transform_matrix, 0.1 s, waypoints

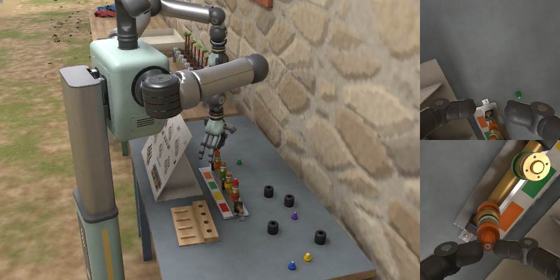R 419 90 124, 2 0 -100, -89 -46 -2, 8, tips 0 -15 129, 23 77 145, 0 10 130, -23 81 144. L 557 340 309, 1 -1 -100, 81 -58 1, 24, tips 0 22 129, 23 -102 129, 0 -20 130, -23 -102 129. Base. Camera -346 -1374 1006, 40 80 -45, 89 -45 0
right matrix: 0.464 -0.885 0.018 0.419 -0.886 -0.465 -0.002 0.090 0.010 -0.015 -1.000 0.124; gripper: 0.008; thumb: 0.000 -0.015 0.129; index: 0.023 0.077 0.145; middle: 0.000 0.010 0.130; ring: -0.023 0.081 0.144
left matrix: 0.582 0.813 0.007 0.557 0.813 -0.582 -0.007 0.340 -0.001 0.010 -1.000 0.309; gripper: 0.024; thumb: 0.000 0.022 0.129; index: 0.023 -0.102 0.129; middle: 0.000 -0.020 0.130; ring: -0.023 -0.102 0.129
base: 0.000 0.000 0.000

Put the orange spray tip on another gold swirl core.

right matrix: 0.464 -0.886 0.010 0.419 -0.886 -0.464 -0.002 0.090 0.006 -0.008 -1.000 0.123; gripper: 0.010; thumb: 0.000 -0.017 0.129; middle: 0.000 0.011 0.130
left matrix: 0.582 0.813 0.004 0.557 0.813 -0.582 -0.003 0.341 0.000 0.005 -1.000 0.309; thumb: 0.000 0.022 0.128
base: -0.001 0.000 0.000
